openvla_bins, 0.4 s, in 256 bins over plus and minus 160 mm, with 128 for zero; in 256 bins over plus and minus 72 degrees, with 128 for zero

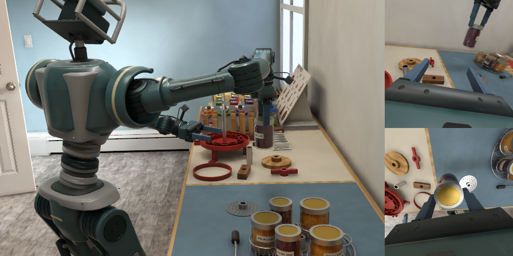R 242 -31 1567, 5 96 29, 8 28 -96, 65. L 80 25 1782, 91 17 -39, -42 28 -86, 92. Base. Camera 699, -5 -96 -28

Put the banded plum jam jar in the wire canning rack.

164 145 55 130 162 138 127 128 128 128 128 128 128 214 128 128 128
